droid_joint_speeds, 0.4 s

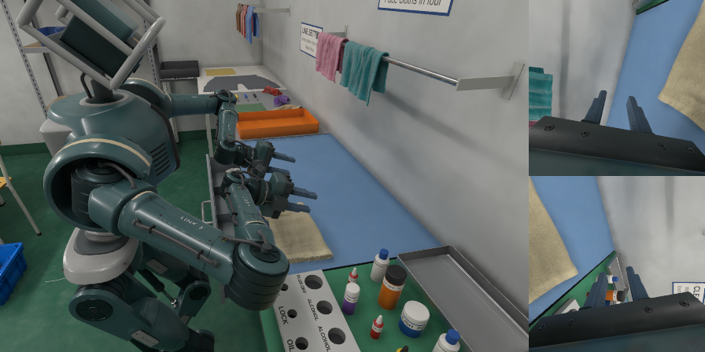R joints 75 39 -98 131 0 -92 7, 488 -111 994, 94 -1 -35, 35 -2 94, 34. L joints 80 32 -103 128 3 -96 12, 488 86 996, 94 2 -34, -34 -2 -94, 37. Torso joints 396. Base. Camera 239 -727 1472, 18 84 -52, 98 -21 0

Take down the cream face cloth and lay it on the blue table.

[-0.11, -0.07, 0.17, -0.02, 0.20, -0.14, 0.20, 0.67, -0.13, -0.05, 0.17, -0.03, 0.17, -0.12, 0.20, 0.66, 0.000, 0.000, 0.000, 0.000]
